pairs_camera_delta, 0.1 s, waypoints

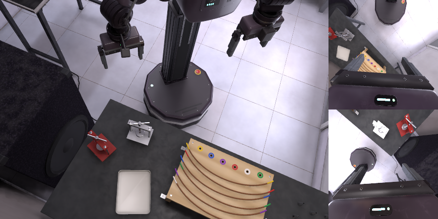R -138 -167 840, -7 43 90, -93 30 -21, 110. L 257 -193 775, -7 42 90, 93 -30 21, 110. Camera 1074, 7 -43 -90

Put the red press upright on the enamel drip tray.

R: position x=+0 y=+3 z=+6 | L: position x=+0 y=+3 z=+6 rotation rx=-0.1 ry=+0.0 rz=+0.0
